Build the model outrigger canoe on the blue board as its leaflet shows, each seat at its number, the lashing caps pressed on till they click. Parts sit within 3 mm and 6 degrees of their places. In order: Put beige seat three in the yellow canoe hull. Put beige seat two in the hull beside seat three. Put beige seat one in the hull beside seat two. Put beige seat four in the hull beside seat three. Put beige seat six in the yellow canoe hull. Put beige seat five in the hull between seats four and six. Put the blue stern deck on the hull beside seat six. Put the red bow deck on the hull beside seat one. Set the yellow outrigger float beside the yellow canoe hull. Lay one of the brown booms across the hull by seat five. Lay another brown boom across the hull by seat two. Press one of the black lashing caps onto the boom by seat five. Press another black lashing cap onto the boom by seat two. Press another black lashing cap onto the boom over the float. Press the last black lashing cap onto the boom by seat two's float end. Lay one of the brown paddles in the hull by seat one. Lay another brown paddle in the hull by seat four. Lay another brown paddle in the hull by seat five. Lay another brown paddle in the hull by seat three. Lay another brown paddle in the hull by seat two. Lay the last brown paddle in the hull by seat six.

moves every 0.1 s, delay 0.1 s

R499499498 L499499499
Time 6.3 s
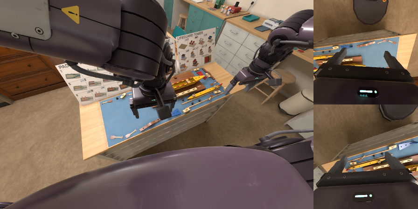C557 R603606338500600500402500480110e617513268 L498586296500600500402500480110e432486263

B501498501
L499500498 B502492504
B505483507
B507475510
B509467513
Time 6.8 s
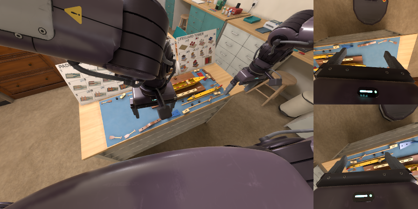C557 R604606339500600500402500480110e618513269 L498586297500600500402500480110e434486265

B511461517
B513456519
B515452520
B516449522
B516448523
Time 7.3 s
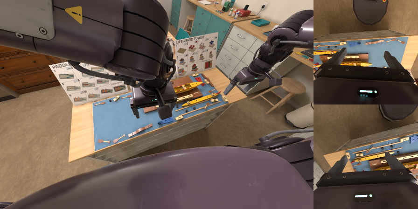C557 R603606339500600500402500480110e615513267 L498586296500600500402500479110e430486263

B515448523
B515448522
B515451521
B513455519
B512460517
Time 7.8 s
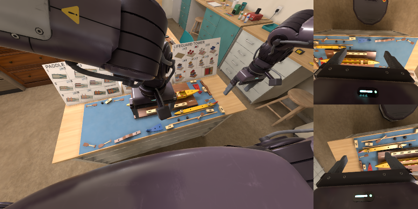C557 R603606338500600500402500480110e614513266 L498586296500600500402500479110e429486263

R498498498 B510465515
B508472512
B505480508
B503489505
hold
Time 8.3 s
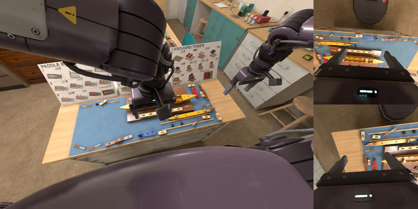C557 R602606338500600500402500480110e615513267 L497586296500600500402499479110e430486263

hold
hold
hold
hold
hold
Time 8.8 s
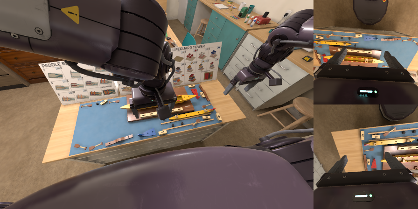C557 R603606339500600500402500480110e617513269 L498586296500600500402500479110e432486264

hold
L498499498
hold
hold
L490501505500494500460
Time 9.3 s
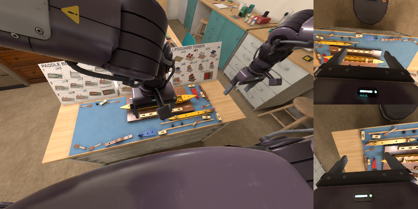C557 R603606338500600500402500480110e617513268 L498586296500600500402500479110e432486264

L480505513501487501500
L467516521502477501500
L457526526502467501500
L454531528503461501500
L456530527504458501500
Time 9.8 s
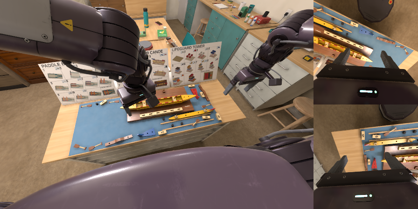C557 R603606338500600500402500480110e617513268 L480596308498600502424499435076e423492269

L459527525504456501500
L462525524505455501500e486518513
L464524523505456501500e487518512
L464524522505456500500e486520512
L465523522506456499500e480528513
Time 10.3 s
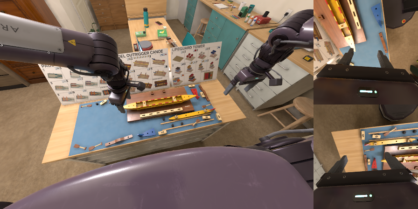C557 R603606338500600500402500480110e617513268 L459610322493600505498505400070e414502275

L465523522507456499500e478532512
L465523521507456499500e478535511
L466522521507457499500e480534509
L467522521507457498500e485529507
L467523521508457497500e490524505
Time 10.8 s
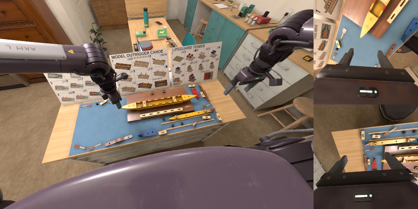C557 R603606338500600500402500480110e617513268 L441624334489599510573515433070e403520280

L465523522508456497500
L464523522508456497500
L463524523509457497500
L462526524509457496500
L459528526510457496500
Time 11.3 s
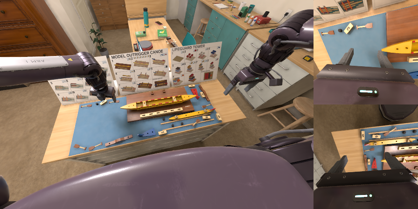C557 R603606338500600500402500480110e617513268 L423636346485598514599515503070e398530281

L457529528510458496500
L458530527509463496500
L462530524508469496500
L474528517506479497500
L487523509504488499500
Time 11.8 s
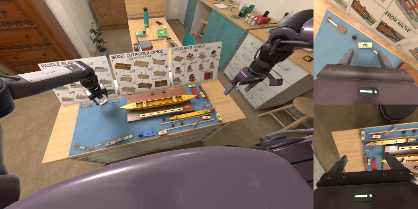C557 R604606338500600500402500480110e617513268 L400654361482597517572502570070e400550285

L496512503503495500500
L500503500
hold
hold
hold
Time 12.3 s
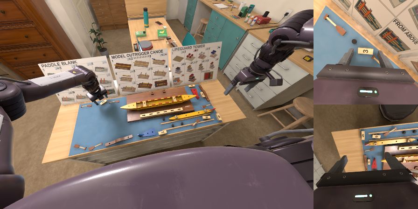C557 R604606338500600500402500480110e617513268 L399658362481596518568500573070e400553286

hold
L499499499
L499498498
hold
hold
hold
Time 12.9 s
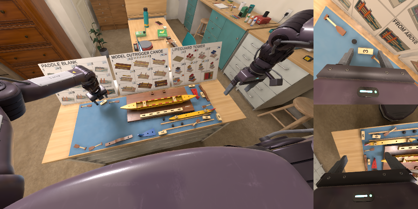C557 R604606338500600500402500480110e617513268 L399657362481596518569500573070e400553285

L500506498500500499500
L502512498
L501514498e509508507
L500513498
L500509498
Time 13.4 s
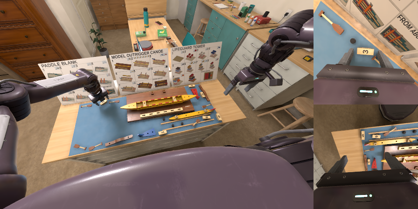C557 R604606338500600500402500480110e617513268 L400663362481597518569500573070e402555286

L500506498500500500500
L499503499
hold
hold
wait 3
L499499497
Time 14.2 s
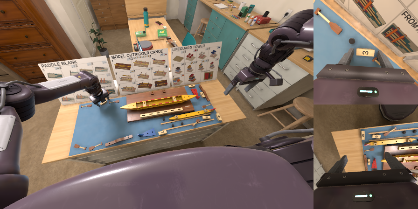C557 R604606338500600500402500480110e617513268 L400665362481597518569500573070e403557287

hold
hold
hold
L500499499500500500460
L500500499500500500460
L499500498500500500460
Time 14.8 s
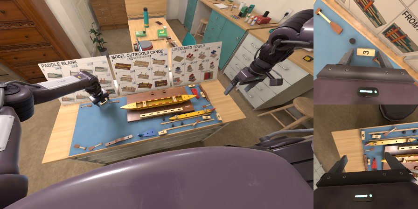C557 R604606338500600500402500480110e617513268 L400665361481597518569500573070e402556287

L499499498500500500460
L499499498500500500460
L500499499500500500490
L500499499500500500490
L500499499500500500490
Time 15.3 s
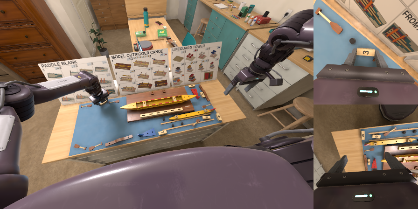C557 R604606338500600500402500480110e617513268 L400665361481597518569500573051e403556287

hold
hold
L499500498
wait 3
L505484498
L514471498
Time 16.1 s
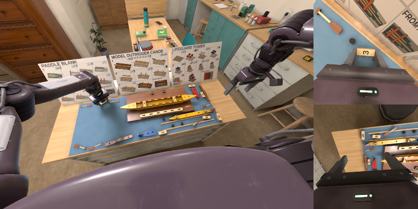C557 R604606338500600500402500480110e617513268 L400665361481597517569500573051e402555286

L534469498
L553476496
L563482496500500500500
L564486496
Re499500504 L564488496500503500500e531495516
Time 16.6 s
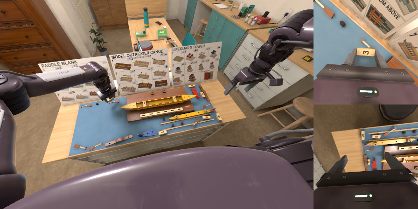C557 R604606338500600500402500480110e617513268 L425651360481597518569500573051e408549291

L564488496500508500500
L562487497500522500500
L560488498500537499500
L554490498500545499500
L549491497500546500500
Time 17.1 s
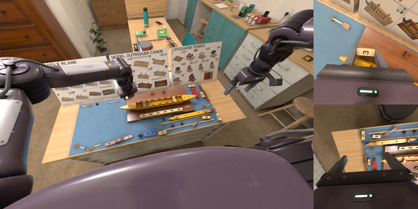C557 R603606338500600500402500480110e617513268 L456646359488597523588500547051e418545295

L546491497500547500500e514487503
L544491497500547499500e515487503
L544492497500546499500e519491504
L544492496500546500500e523492504
L545492495500547500500e527493504
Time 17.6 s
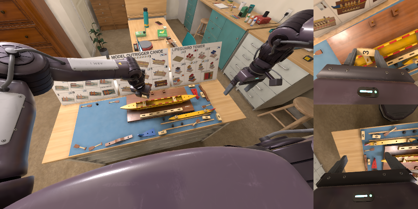C557 R603606338500600500402500480110e617513268 L484641358512597522588500453051e429537297

L546494494500546499500e534497505
L548500495501544499500e539505505
L545507495501539500500e539519505
L530515495500527500500e529526504
L514518497500514499500e517524502
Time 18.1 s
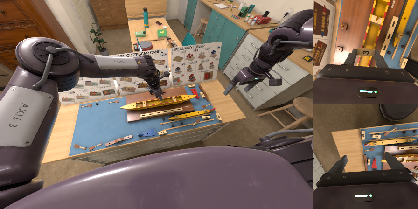C557 R603606338500600500402500480110e617513268 L509642356525597507527500404051e446542300

L503512498501506499500e508515500
Le504505500
hold
hold
hold
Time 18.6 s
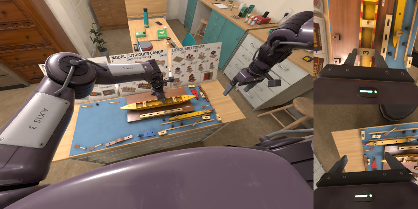C557 R603607338500600500402500480110e617513268 L511647356526596505519500402051e447546300

hold
hold
hold
hold
L498501498500500501500
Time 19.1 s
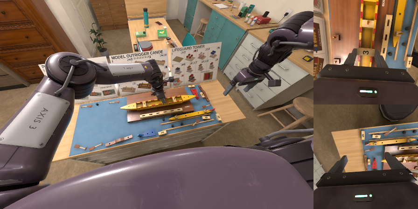C557 R603607338500600500402500480110e617513268 L511647356526596505519500402051e447546300

L498503498
L498504498
L498503498
L499504498
R499499498 L499504498e502511500
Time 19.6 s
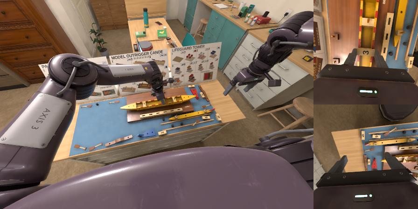C557 R603607338500600500402500480110e617513268 L511649356525597505519500402051e448547300

L499503499
L499502499
hold
L499500498
L499500498
hold
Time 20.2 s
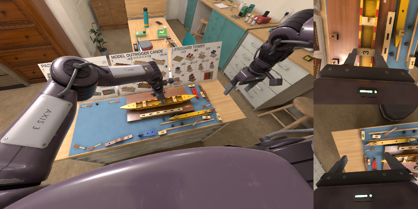C557 R603606338500600500402500480110e617513268 L511650356525597505519500402051e448548300

L499500498500500500517
hold
hold
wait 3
L498496498
L494485496500499500500
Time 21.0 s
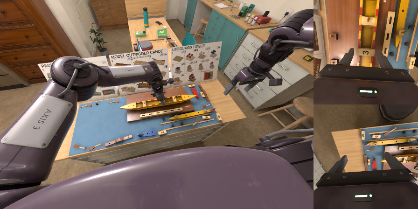C557 R603606338500600500402500480110e617513268 L511650356525597505519500402068e447548300

L486474492499497501500
L466477484498495501500
L448486476497492502500
L439494471497490503500
L438498470497489503500
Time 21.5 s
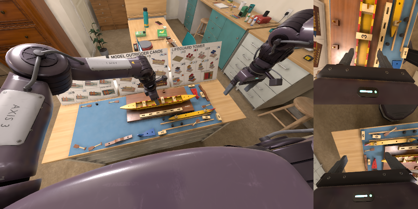C557 R603606338500600500402500480110e616513268 L497641349523597505527498404068e431540298

L438500470496488503500
L439500471496487504500
L439501471496487504500
L439500471496486504500
L439500471497486505500
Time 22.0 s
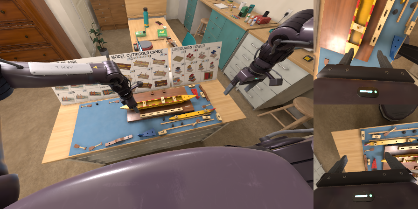C557 R603606338500600500402500480110e617513268 L461641332515599503551495414068e400535284

L438500471497486505500
L439500471497486504500
L439500471498486504500e467506461
L439500471498487505500e469511459
L439500471498489504500e472515456
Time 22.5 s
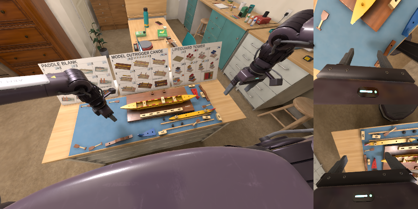C557 R604606338500600500402500480110e617513268 L431641319507600502571496429068e384536267

L441500472499490504500
L445501473499491503500
L457502479499494502500
L470503485500496502500
L485502493
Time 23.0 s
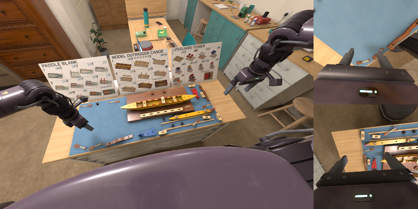C557 R604606339500600500402500480110e618513269 L400642304501600500582499443068e372542241

hold
L500499499
L500499499
hold
R500499498
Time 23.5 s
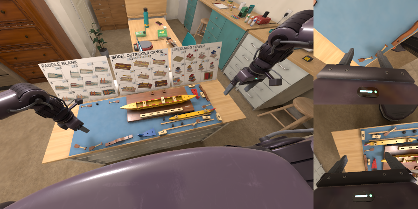C557 R604606338500600500402500480110e617513268 L397642303500600500583500444068e371543240

R501500497
R503502496500500501500
R505504495501500502500
R506505495501500503500
R506507493501499503500e507511494
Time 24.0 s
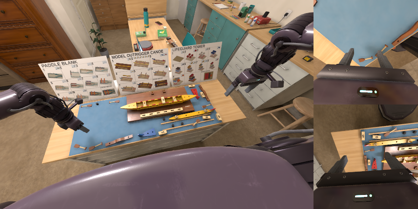C557 R606608337497600500402497480110e619515266 L397642303500600500583500444068e371543240

R506510492501499503500e509515493
R505512491501498504500e509516493
R503514491501497504500e509518494
R499517491501497505500e510522494
R495520492500496506500e510525496
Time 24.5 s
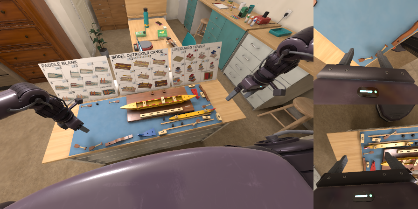C557 R607615333489599502404490475110e624524261 L397642303500600500583500444068e371543241

R492521493501494506500e508526498
R487523494501492506500e508527498
R481523495501491507500e506529503
R476524497501489507500e505531506
R472523499501487506500e503531510
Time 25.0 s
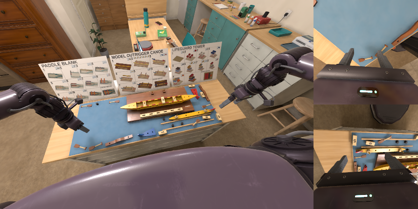C557 R600627331478597501410480463110e628535260 L397642303500600500583500444068e371543241

R469521501502485505500e501529514
R465519502502484505500e498527517
R463516504503483504500
R463515504503482503500
R464511505504480502500
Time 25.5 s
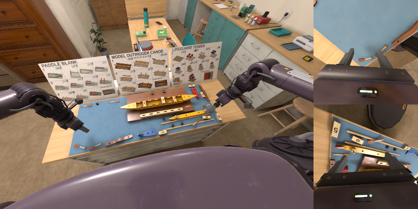C557 R580639333469595495430474434110e627552270 L397642303500600500583500444068e371543241

R466508506504480501500e490517526
R468505507504480500500e489506528
R471502508505479498500e488495529
R475500508505478497500e486495529
R479498509506479495500e486494526
